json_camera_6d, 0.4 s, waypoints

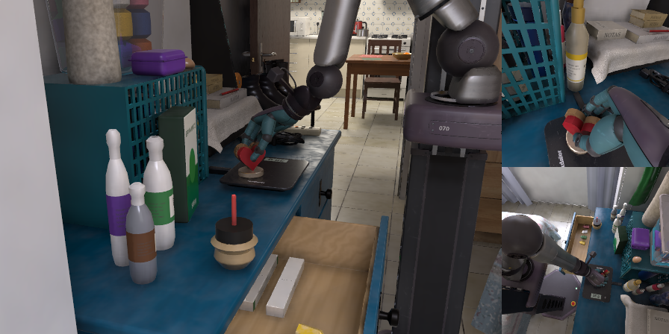R -2 -31 1101, -43 90 2, -51 -26 82, 22, tips 16 26 125, 21 63 125, 4 63 125, -13 61 122, -28 90 109. Camera 1225, 0 -95 -31
{"arm": {"position": [-0.002, -0.031, 1.101], "rotation": [-0.745, -0.340, -0.573, -0.511, -0.262, 0.819], "gripper": 0.022, "thumb": [0.016, 0.026, 0.125], "index": [0.021, 0.063, 0.125], "middle": [0.004, 0.063, 0.125], "ring": [-0.013, 0.061, 0.122], "little": [-0.028, 0.090, 0.109]}}

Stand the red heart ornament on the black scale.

{"arm": {"position": [-0.002, -0.032, 1.101], "rotation": [-0.746, -0.340, -0.573, -0.511, -0.262, 0.819], "gripper": 0.049, "thumb": [0.015, 0.015, 0.125], "index": [0.021, 0.079, 0.125], "middle": [0.004, 0.079, 0.125], "ring": [-0.013, 0.076, 0.122], "little": [-0.028, 0.097, 0.106]}}
